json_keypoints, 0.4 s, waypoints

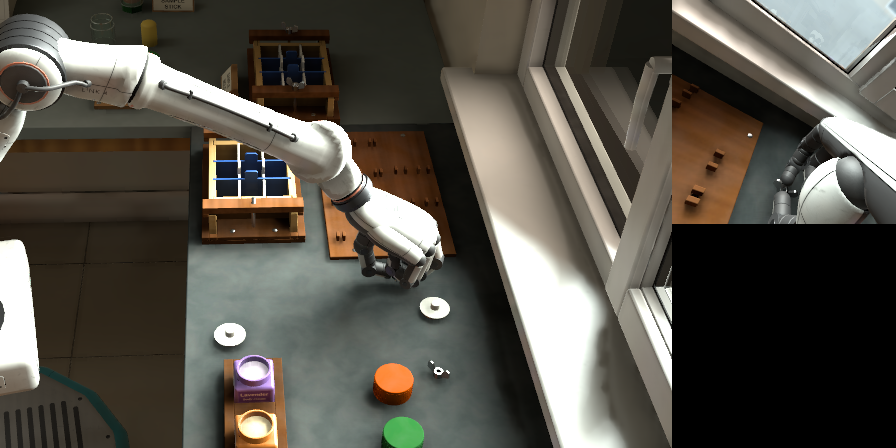R 758 -143 1, 1 0 -100, 93 -38 1, 1, tips 25 50 154, 26 81 156, 9 62 91, -14 59 81, -31 59 73. Base. Camera 273 -1226 1131, 25 72 -65, 96 -28 5
{"arm": {"points": [757.4, -142.8, 121.0, 748.4, -139.3, 1.0, 767.6, -147.2, 1.1], "thumb": [24.6, 49.6, 154.2], "index": [25.7, 81.1, 156.1], "middle": [9.2, 62.2, 90.6], "ring": [-14.2, 58.6, 80.9], "little": [-30.8, 59.3, 73.3]}, "base": [0.0, 0.0, 0.000]}

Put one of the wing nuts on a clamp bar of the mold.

{"arm": {"points": [736.1, -93.8, 187.9, 728.0, -90.2, 67.9, 746.3, -98.2, 68.0], "thumb": [24.6, 54.6, 153.2], "index": [25.9, 77.9, 154.8], "middle": [9.3, 63.6, 89.1], "ring": [-14.8, 60.5, 79.5], "little": [-30.3, 59.3, 72.8]}, "base": [0.2, 0.0, 0.000]}
